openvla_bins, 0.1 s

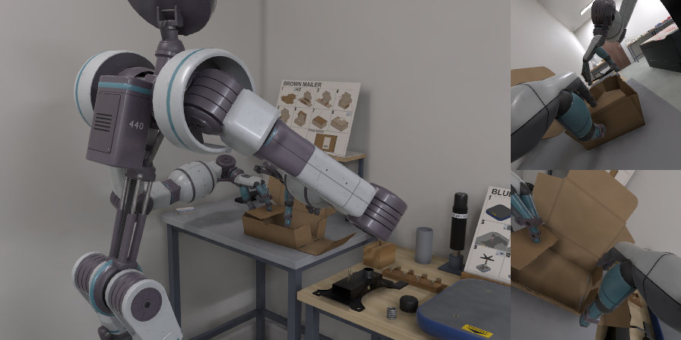R 156 156 1819, 7 96 29, 68 -26 68, 119, tips 21 -12 152, 30 127 155, 6 127 155. L 26 151 2006, 39 91 -15, -65 38 65, 28, tips 21 -24 153, 22 -92 155, 9 -54 93. Base. Camera 637, 0 -98 -21

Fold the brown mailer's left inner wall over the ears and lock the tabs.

128 132 128 129 129 127 255 128 128 128 128 128 128 128 128 128 128 128 128 128 128 128 57 128 128 128 128 128 128 128 128 128 128 128 128
